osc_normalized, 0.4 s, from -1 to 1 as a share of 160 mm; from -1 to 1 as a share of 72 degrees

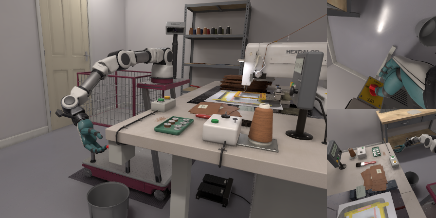R 384 -905 713, 98 -20 0, 0 0 -100, 33, tips 15 23 124, 21 71 126, 4 71 125, -12 72 122. Camera 924 -1518 1045, -40 89 -24, 91 42 3

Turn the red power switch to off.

[0.212, 0.002, -0.004, 0.000, 0.000, 0.000, 0.50, 0.004, 0.016, 0.001, 0.000, -0.020, -0.003, 0.000, -0.024, -0.003, 0.000, 0.000, 0.000]
